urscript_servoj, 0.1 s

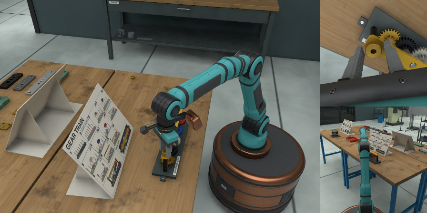R joints -54 23 67 0 90 -165, 551 668 985, 0 0 -100, 62 -78 0, 36. Base. Camera 450 1477 1818, 12 -79 -60, -99 -15 0
servoj([-0.9385, 0.4053, 1.1663, -0.0017, 1.5669, -2.8732])
rq_move(172)
set_base([0.000, 0.000, 0.0000])

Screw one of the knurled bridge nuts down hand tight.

servoj([-0.9381, 0.4068, 1.1635, -0.0012, 1.5695, -2.8746])
rq_move(218)
set_base([0.000, 0.000, -0.0003])
